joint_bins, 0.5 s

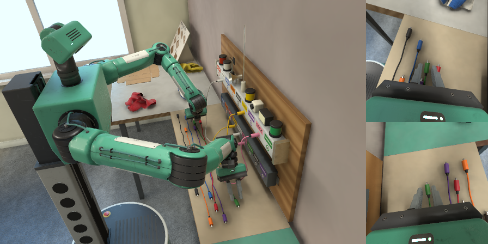R joints 91 34 -118 93 -109 92 -29, 605 -305 35, 3 -57 -82, -100 -5 0, 24. L joints 90 34 -118 101 74 -97 165, 545 280 37, -4 57 -82, 100 8 0, 24. Torso joints 626. Base. Camera 375 -1021 913, 7 83 -56, 98 -15 -10

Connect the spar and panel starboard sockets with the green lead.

123 128 126 125 124 123 130 56 122 127 126 124 122 133 126 57 128 128 128 128
